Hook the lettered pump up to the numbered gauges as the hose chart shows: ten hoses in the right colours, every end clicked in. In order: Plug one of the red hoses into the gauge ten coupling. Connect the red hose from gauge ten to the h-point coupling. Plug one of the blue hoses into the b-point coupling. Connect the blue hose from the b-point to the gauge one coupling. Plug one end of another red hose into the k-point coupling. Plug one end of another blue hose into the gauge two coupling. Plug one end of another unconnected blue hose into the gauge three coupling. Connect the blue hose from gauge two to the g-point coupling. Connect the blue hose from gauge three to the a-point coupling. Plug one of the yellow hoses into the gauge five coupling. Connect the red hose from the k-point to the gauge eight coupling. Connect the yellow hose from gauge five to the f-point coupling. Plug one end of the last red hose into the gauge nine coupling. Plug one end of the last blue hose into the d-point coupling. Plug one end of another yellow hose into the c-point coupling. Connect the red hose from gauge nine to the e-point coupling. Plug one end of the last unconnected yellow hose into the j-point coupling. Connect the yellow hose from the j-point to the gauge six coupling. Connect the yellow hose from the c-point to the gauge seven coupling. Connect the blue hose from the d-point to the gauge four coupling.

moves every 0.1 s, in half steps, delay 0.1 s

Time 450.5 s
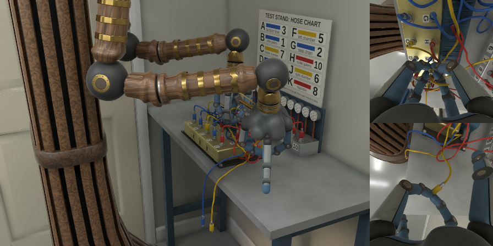C523 R556630502505594534599500487000t500491662i625500673m500509661r368500669e450568492 L540631576492600495538507592007t500513678i513498677m498486679r486500679e445569607

Rr503500502 L494510499
Ri496500502r503500502 L492518497
Ri498500501 L500518500
L513514504
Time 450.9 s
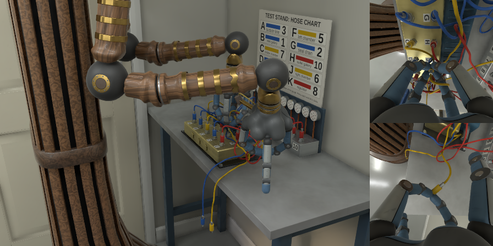C523 R556630502505594534599500487000t500491662i620500676m500509661r371500671e450568492 L539634576492600495538507592007t500513678i513498677m498486679r486500679e444569607

Ri499500500 L526506511
L534504514
L538502515
Ri497500501m500487489 L539498517
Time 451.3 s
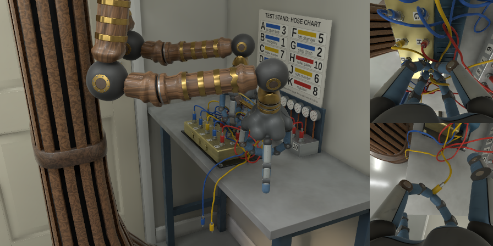C523 R556630502505594534599500487000t500491662i618500676m500509661r372500672e450568492 L546635578492600495538507592007t500513678i513498677m498486679r486500679e449568607

L537496517
L532494514
L519484510
L499474504
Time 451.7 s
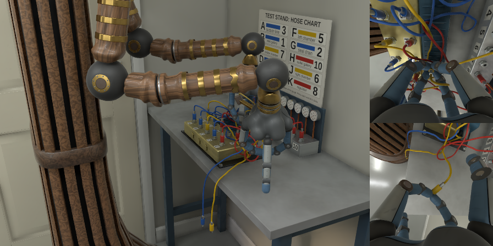C523 R556630502505594534599500487000t500491662i616500677m500509661r372500672e450568492 L554635581492600495538507592007t500513678i513498677m498486679r486500679e457566608

L477476495
L458488489
L450496487
L450500485
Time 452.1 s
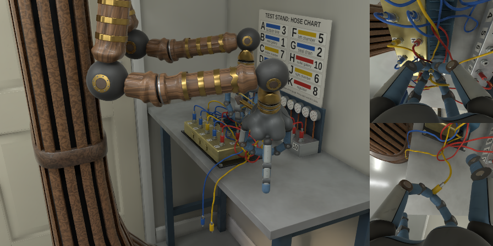C523 R556630502505594534599500487000t500491662i616500677m500509661r372500672e449568492 L548631580492600495538507592007t500513678i513498677m498486679r486500679e453567608

L460506487
L473508492
L483506494
L487506496
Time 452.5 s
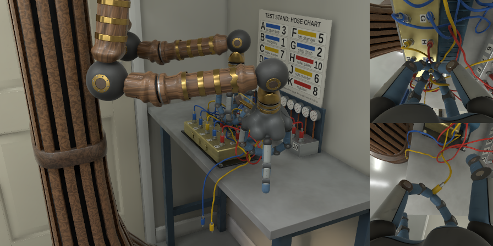C523 R556630502505594534599500487000t500491662i616500677m500509661r372500672e450568492 L541632577492600495538507592007t500513678i513498677m498486679r486500679e446568608

hold
hold
hold
L506498503
L513498506
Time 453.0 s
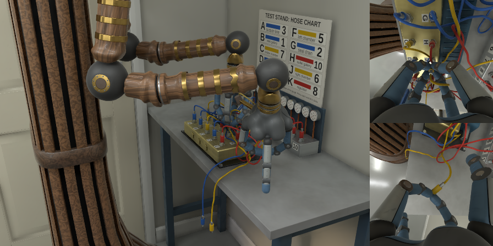C523 R556630502505594534599500487000t500491662i616500677m500509661r372500672e450568492 L540633576492600495538507592007t500513678i513498677m498486679r486500679e445569608

L511502507
L503510504
L494512501
L490508497
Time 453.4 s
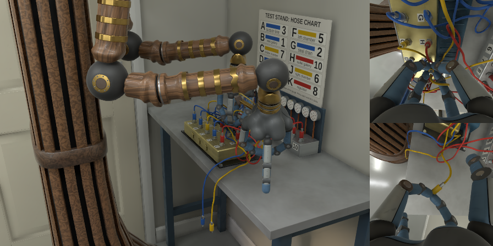C523 R557630502505594534599500487000t500491662i616500677m500509661r372500672e450568492 L542634577492600495538507592007t500513678i513498677m498486679r486500679e447568608

L485504496
L483502494
L479500491
L476500489
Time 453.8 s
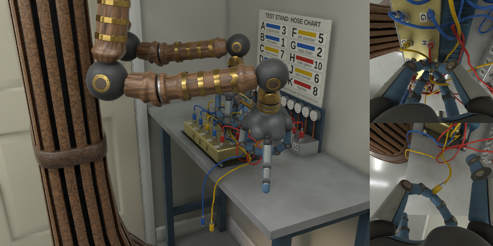C523 R556630502505594534599500487000t500491662i616500677m500509661r372500672e450568492 L540635576492600495538507592007t500513678i513498677m498486679r486500679e445569607

L474500489
L475500491
L475500491
L479500491
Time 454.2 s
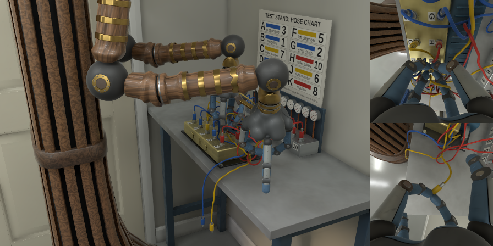C523 R556630502505594534599500487000t500491662i616500677m500509661r372500672e450568492 L535635574492600495538507592007t500513678i513499677m498486679r486500679e440569607

Rt500507495m500486488 L496498501
L513496510
L522496511
L520498511
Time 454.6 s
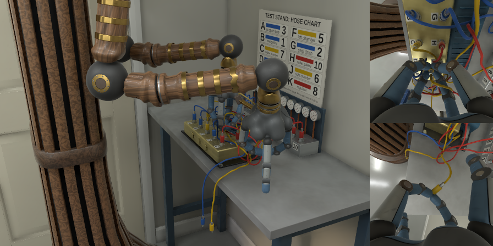C523 R556630502505594534599500487000t500491662i616500677m500509661r372500672e450568492 L535635574492600495538507592007t500513678i513499677m498486679r486500679e440569607

L518498512
L514498512
L507498507
hold
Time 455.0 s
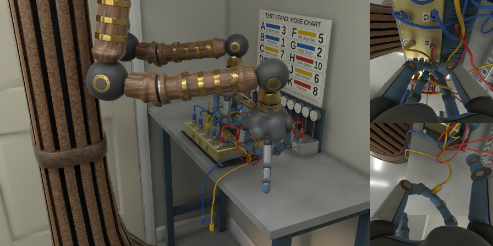C523 R557630502505594534599500487000t500491662i616500677m500509661r372500672e450568492 L539635576492600495538507592007t500513678i513498677m498486679r486500679e444569608

hold
L498502502
L498508502
L498510500
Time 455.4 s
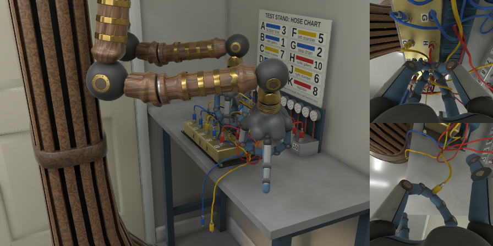C523 R556630502505594534599500487000t500491662i616500677m500509661r372500672e450568492 L540636577492600495538507592007t500513678i513498677m498486679r486500679e444569608

L498508500
L498506502
hold
hold
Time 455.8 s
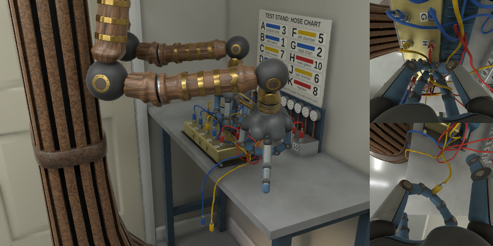C523 R556630502505594534599500487000t500491662i616500677m500509661r372500672e450568492 L540637576492600495538507592007t500513678i513498677m498486679r486500679e445569608

L496506503
L496510503
L496512503
L496514503
L496516503
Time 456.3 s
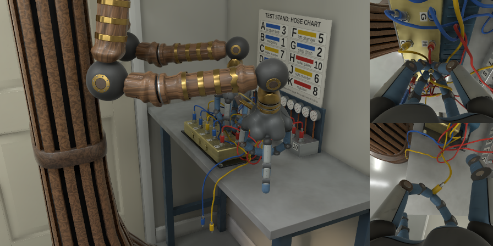C523 R556630502505594534599500487000t500491662i616500677m500509661r372500672e450568492 L540638576492600495538507592007t500513678i513498677m498486679r486500679e445569608

L496518503
hold
hold
L496508503
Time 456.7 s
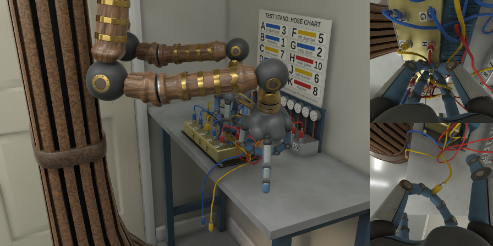C523 R556630502505594534599500487000t500491662i616500677m500509661r372500672e450568492 L540639576492600495538507592007t500513678i513498677m498486679r486500679e445569608

L498504502
L498498502
L496496503
L496494503
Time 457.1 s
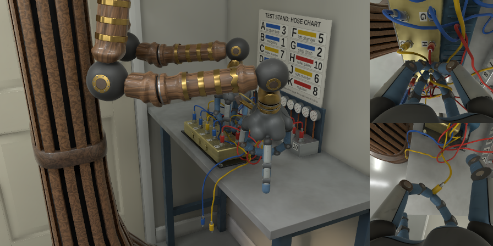C523 R557630502505594534599500487000t500491662i616500677m500509661r372500672e450568492 L540638576492600495538508592007t500513678i513498677m498486679r486500679e445569608

hold
hold
R486490518506496501500 L498496502t500474481i465502472m502539469r539500469
R479480537514492500500 Lt500491491i484502487m502519485r519500484
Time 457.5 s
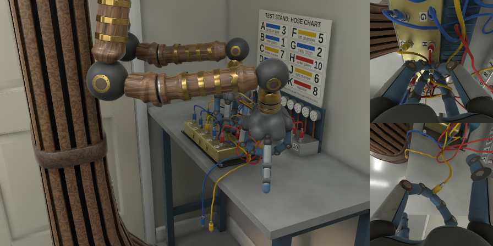C523 R556629503504594535599500487000t500491662i616500677m500509661r372500672e450568492 L540638577492600495538507592007t500513678i513498677m498486679r486500679e444569608

R473474554520488499500t500506496m500486487 L498498502t500515500i511502499m502491497r491500497
R471472554522488501500t500507495m500484486 Lt500521501i522501501m502478500r479499499
R490492513506498501500 L498492502t500522502i525500503m502475503r477499502
R512514472490506499500t500509493m500482483 L498492500t500518501i518500503m500481503r477499503
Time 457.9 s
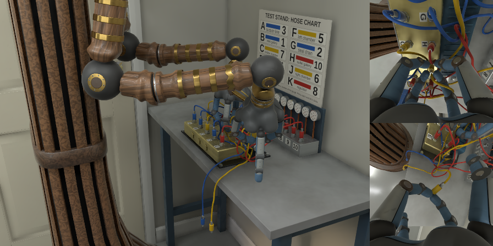C523 R551624513501589546600501495000t500491662i616500677m500509661r372500672e447567492 L540638577492600495538507592033t500528678i525500677m500475677r475500676e444569608

R510510481494504499500t500508494i499500500m500483484r501500500 L498488500t500512500i507500501m500493501r484500502
R495494509504498499500t500507495m500485486 L500478500m499500500
R485486522508494501500r502500501 L500464502t500504501i499500500m500502500
R483486526510494501500t500506496m500486487r505500502 L501454504t500501501r497500501
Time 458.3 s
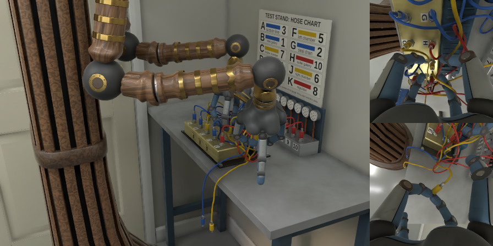C523 R552625511502589545600501494000t500491662i614500677m500509661r374500672e448567492 L540634577492600495538507592059t500542678i537500679m500463679r458499679e444569608

R483486526510494499500r505500503 L501444504t500496501r500501501
R483486526510494499500i501500500r505500502 L503438504498496500500t500494500r501501500
R486486528510494501500r505500502 L503436504494494501500t500494500r504501500
R486484528512494500500 L499436504492490501500r506500499
